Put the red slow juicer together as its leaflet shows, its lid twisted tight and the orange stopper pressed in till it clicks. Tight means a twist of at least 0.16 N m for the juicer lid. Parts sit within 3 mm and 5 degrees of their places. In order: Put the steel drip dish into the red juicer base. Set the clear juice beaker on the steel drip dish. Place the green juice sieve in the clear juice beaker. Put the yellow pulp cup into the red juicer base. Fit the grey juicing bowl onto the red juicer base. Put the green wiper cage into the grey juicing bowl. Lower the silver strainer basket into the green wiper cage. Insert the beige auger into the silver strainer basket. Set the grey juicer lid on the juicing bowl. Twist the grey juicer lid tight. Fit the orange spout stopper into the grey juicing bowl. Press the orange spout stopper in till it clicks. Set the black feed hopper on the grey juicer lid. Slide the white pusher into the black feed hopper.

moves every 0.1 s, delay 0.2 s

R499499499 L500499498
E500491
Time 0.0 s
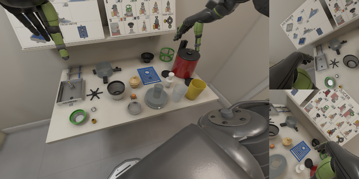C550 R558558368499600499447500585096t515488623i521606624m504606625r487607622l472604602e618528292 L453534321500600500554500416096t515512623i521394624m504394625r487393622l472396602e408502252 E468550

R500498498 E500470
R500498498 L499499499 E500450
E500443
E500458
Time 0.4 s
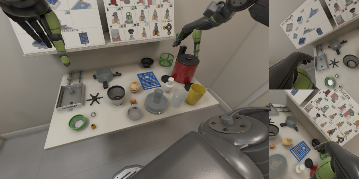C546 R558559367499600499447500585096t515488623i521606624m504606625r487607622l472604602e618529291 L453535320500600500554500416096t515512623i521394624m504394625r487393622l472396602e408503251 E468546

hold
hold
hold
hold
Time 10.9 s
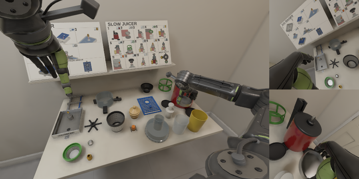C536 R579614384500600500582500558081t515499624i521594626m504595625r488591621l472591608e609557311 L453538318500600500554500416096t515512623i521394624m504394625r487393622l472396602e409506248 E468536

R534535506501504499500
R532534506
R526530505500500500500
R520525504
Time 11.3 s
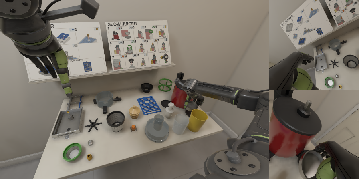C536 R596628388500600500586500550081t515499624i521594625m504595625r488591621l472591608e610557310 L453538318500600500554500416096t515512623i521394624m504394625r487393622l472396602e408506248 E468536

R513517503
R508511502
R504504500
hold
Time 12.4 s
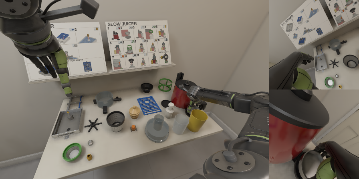C536 R607641391500600500586500550081t515499624i521594625m504595625r487591621l472591608e609560311 L453538318500600500554500416096t515512623i521394624m504394625r487393622l472396602e408506248 E468536

hold
R502499499
R503502500
R502505499
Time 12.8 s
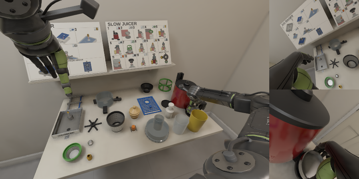C536 R607641391499600500586501550081t515499624i521594625m504595625r487591621l472591608e609560311 L453538318500600500554500416096t515512623i521394624m504394625r487393622l472396602e408506248 E468536

R500506499
R500507499
R500507499
R499505499
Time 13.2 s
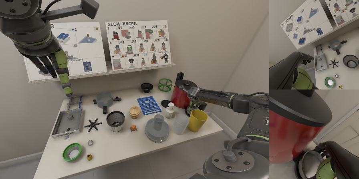C536 R607644391499600500586501550081t515499624i521594625m504595625r487591621l472591608e608562312 L453538318500600500554500416096t515512623i521394624m504394625r487393622l472396602e408506248 E468536

R499503498
hold
hold
Rt499511501i499494501m500496500
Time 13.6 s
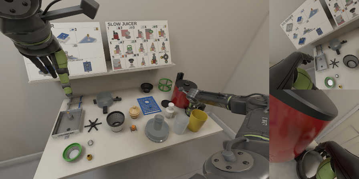C536 R607647391499600500586501550081t515499624i521594625m504595625r487591621l472591608e607563312 L453538318500600500554500416096t515512623i521394624m504394625r487393622l472396602e408506248 E468536

Rt500504500i500498500m500499500r500499500
Rt500499500i500501500m500501500r500501500l500501500
R500499499t500497500i500503500m500503500r500504500l500503499
Rt500495500i500505500m500505500r500506500l500505498
Rt500490498i500509499m500512500r500512500l500511495
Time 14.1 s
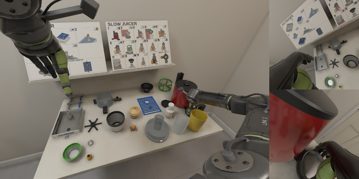C536 R607647391500600500586500550083t515497624i521596625m504596625r487591621l472591608e608563312 L453538318500600500554500416096t515512623i521394624m504394625r487393622l472396602e408506248 E468536

Rt500493499m500509500r500509500l500510495
Rm500504500r500507500
Rr500504500
hold
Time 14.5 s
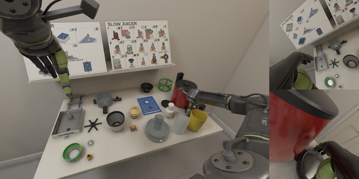C536 R608647391499600500586501550096t515488623i521605624m504607625r487603621l472602604e607563312 L453538318500600500554500416096t515512623i521394624m504394625r487393622l472396602e408506248 E468536

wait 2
R500497499
R500492498
R499486498
R499482499
R499481499
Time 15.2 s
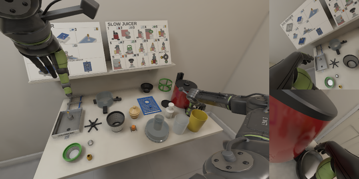C536 R608646391499600500586501550096t515488623i521605624m504606625r487606621l472603603e608562312 L453538318500600500554500416096t515512623i521394624m504394625r487393622l472396602e408506248 E468536

R500487499
hold
hold
hold
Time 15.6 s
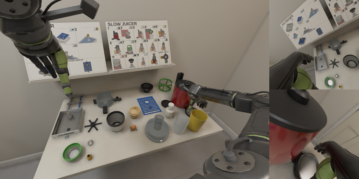C536 R607640391499600500587501550096t515488623i521605624m504606625r487606621l472603603e609560311 L453538318500600500554500416096t515512623i521394624m504394625r487393622l472396602e408506248 E468536

hold
R500498498
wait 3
R495491495500502500500
R489482491500504500500
R483473488501505500500
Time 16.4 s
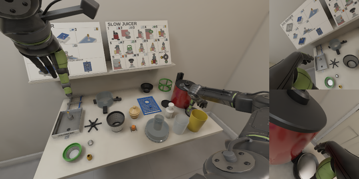C536 R607639391499600500586501550096t515488623i521605624m504606625r487606621l472603603e609560311 L453538318500600500554500416096t515512623i521394624m504394625r487393622l472396602e408506248 E468536

R478467485500505500500
R476463480500504499500
R477462474
R481465466500499500500
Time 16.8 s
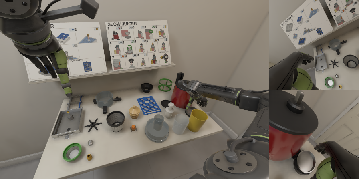C536 R601629386500600500590500544096t515488623i521605624m504606625r487606621l472603603e611556309 L453538318500600500554500416096t515512623i521394624m504394625r487393622l472396602e408506248 E468536

R485470459500497500500
R487476454499496500500e512477474
R489482453499496501500e511480472
R490489458499496501500
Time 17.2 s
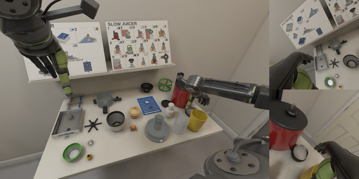C536 R592615373501600501590499544096t515488623i521605624m504606625r487606621l472603603e615547301 L453538318500600500554500416096t515512623i521394624m504394625r487393622l472396602e408506248 E468536

R491493465
R493495474499498501500
R495496482
R497497490
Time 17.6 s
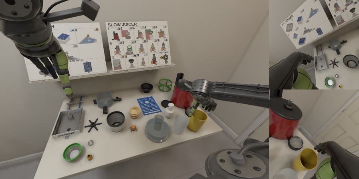C535 R588610355500600501587499549096t515488623i521605624m504606625r487606621l472603603e619540291 L453539318500600500554500416096t515512623i521394624m504394625r487393622l472396602e408507249 E468536

hold
R500499499
hold
B501499500
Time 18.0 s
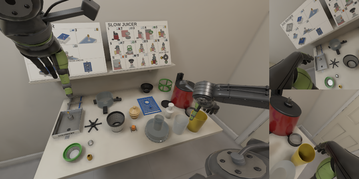C535 R587609350499600500587500550096t515488623i521605624m504606625r487606621l472603603e620538288 L453539318500600500554500416096t515512623i521394624m504394625r487393622l472396602e408507249 E468536

B505493500
B514481501
B523469502
B528461502
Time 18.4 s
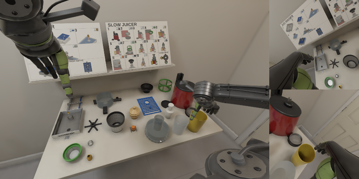C535 R587608351499600500587500550096t515488623i521605624m504606625r487606621l472603603e620538289 L453539318500600500554500416096t515512623i521394624m504394625r487393622l472396602e409507250 E468536

B530459502
B527463502
B520473501
B509487501
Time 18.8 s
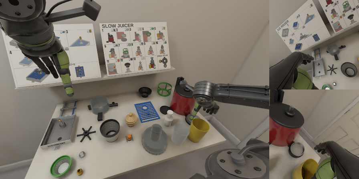C536 R587609351499600500587501550096t515488623i521605624m504606625r487606621l472603603e620538288 L453539318500600500554500416096t515512623i521394624m504394625r487393622l472396602e409507249 E468536

hold
hold
hold
hold
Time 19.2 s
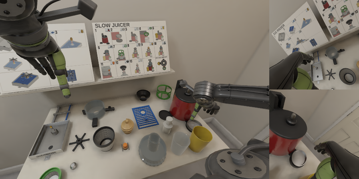C536 R586609349499600500587501550096t515488623i521605624m504606625r487606621l472603603e619537285 L452539316500600500554500416096t515512623i521394624m504394625r487393622l472396602e406506245 E468536

hold
hold
hold
L497498495
